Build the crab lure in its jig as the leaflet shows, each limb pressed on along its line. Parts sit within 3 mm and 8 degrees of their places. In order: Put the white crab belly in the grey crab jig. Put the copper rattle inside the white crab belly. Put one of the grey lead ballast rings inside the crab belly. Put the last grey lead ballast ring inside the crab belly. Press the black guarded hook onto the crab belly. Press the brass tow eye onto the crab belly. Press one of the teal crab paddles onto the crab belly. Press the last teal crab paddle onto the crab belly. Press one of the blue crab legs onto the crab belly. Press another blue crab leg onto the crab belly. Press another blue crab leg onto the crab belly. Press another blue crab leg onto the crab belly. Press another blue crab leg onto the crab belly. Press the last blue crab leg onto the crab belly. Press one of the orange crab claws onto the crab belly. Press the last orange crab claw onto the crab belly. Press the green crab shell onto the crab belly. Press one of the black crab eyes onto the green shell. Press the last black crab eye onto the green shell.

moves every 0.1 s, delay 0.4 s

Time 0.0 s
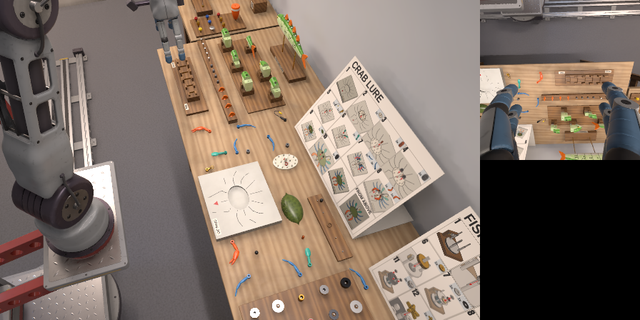C555 R450661465500600500470500595126t518426647i518574647m482574647r482426647e409580381

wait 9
R501500500
R504501497500501500500t500504500i500496500m500496500r500504500
R509503494500502500500t500507500i500493500m500493500r500507500
R517506489500505499500t500510500i500491500m500491500r500509500
R525508484500507498500t500510500i500490500m500490500r500510500
R532510479501508498500t500508500i500490500m500490500r500510500
R537512476501509498500t500506500i500489500m500489500r500511500
R541512474500510498500t500505500i500489500m500489500r500511500
R542512473500511498500t500506500i500489500m500489500r500511500
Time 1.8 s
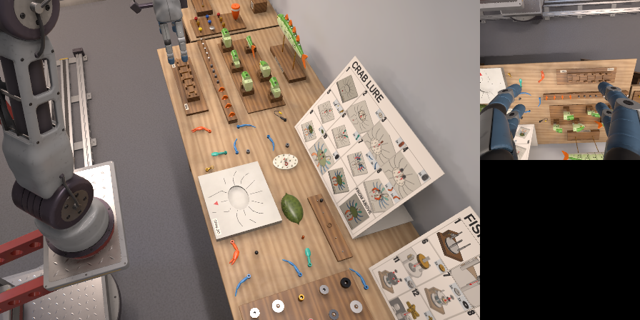C555 R455662462501600500474500597114t518436647i518565647m482565647r482435647e410579380

R544512471500511497500t500507500i500489498m500489498r500511498
R547512470500512497500t500507500i500489493m500489493r500511493
R550511468499513497500t500508500i500489489m500489489r500511489
R553510466499514497500t500508496i500490486m500490486r500510486
R554509465499514496500t500509493i500491490m500491490r500509490
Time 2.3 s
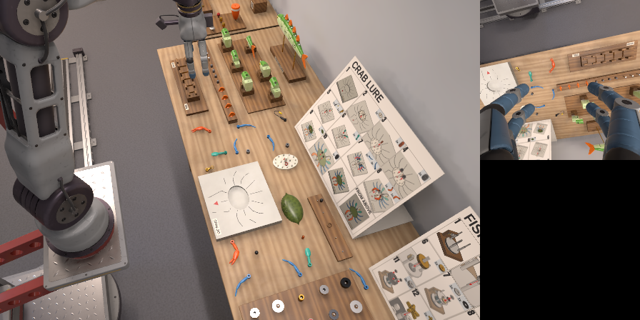C555 R475668450504600501491499600086t518446647i518548647m482548647r482452647e416580377

R555510465500514496500t500509490i500491495m500491495r500509495
R554510465500514497500t500509488i500490499m500490499r500510499
R554510465499514497500t500509491i500489500m500489500r500511500
R552511466498513497500t500508495i500495500m500495500r500505500
R550513468499513497500t500507498i500495499m500495499r500505499
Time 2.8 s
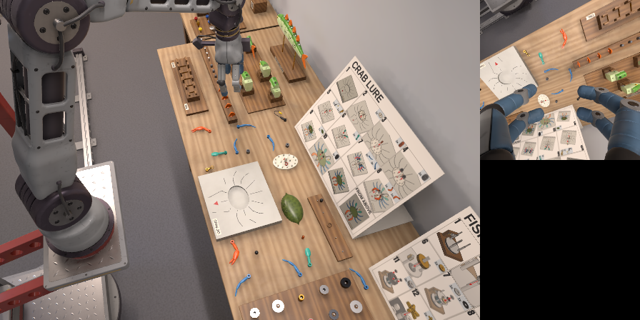C555 R501673433509600499514500599054t518460642i518530631m482530631r482470631e426582376

R544516472499511497500t500506500i500496500m500496500r500504500
R537519476499510497500t500505500r500503500
R527520483499507498500t500506500
R519520487499505499500t500506500
R512515493499503499500t500503500r500501500
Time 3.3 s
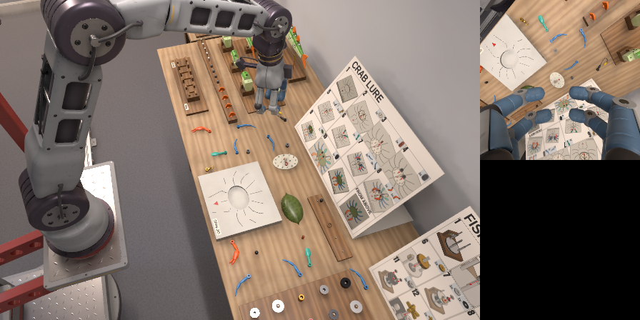C555 R527679416512599496537500593030t518474631i518519631m482519631r482481631e441589376

R508511495500502499500t500501498i500497498m500497498r500504498
R504505498500501499500t500502500i500500499m500500499r500501500
Rt500502500i500501500m500501500r500499500
hold
hold
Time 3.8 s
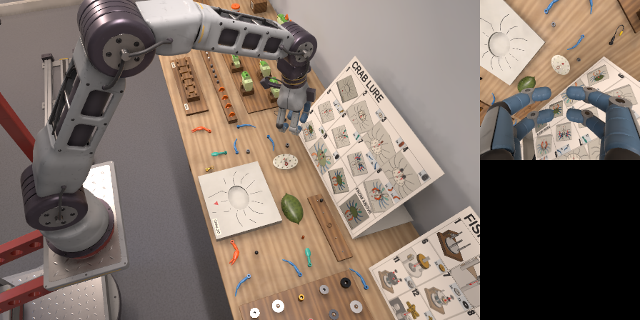C555 R538688409513599493546501589020t518481631i518517631m482517631r482483631e449593376

hold
R500504500e500503500
R501511500e501509500
R501520500e502516500
R500525500e502520501
R500527500e502521501
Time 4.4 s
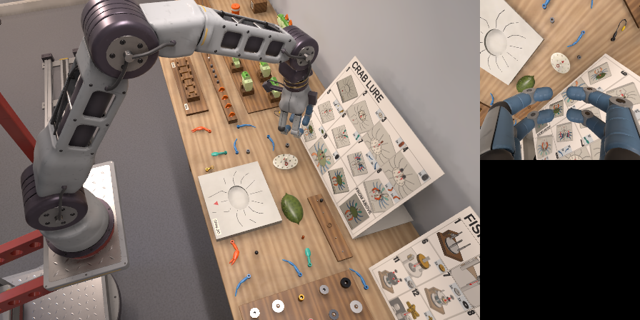C555 R539689408514599493546500589018t518483631i518517630m482517630r482483630e449594376

R500526500e502521501
R500523500e501520500
R499521500e500520500
R499522500e500520500
R499522500e500520500
